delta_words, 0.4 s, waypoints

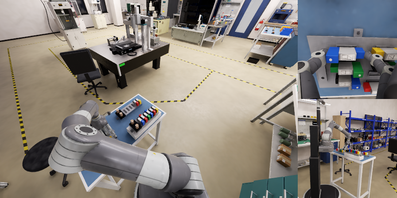R -363 767 385, 4 100 -4, 72 -5 -69, 82, tips 0 -56 176, 30 122 159, 0 49 178, -30 119 162. Base. Camera 809, 0 72 70, 100 0 0

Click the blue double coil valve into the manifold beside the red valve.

R right 10 up 64 away 16 ccw 10 close 16t500549487i500488509m500435472r500491507 B500500500
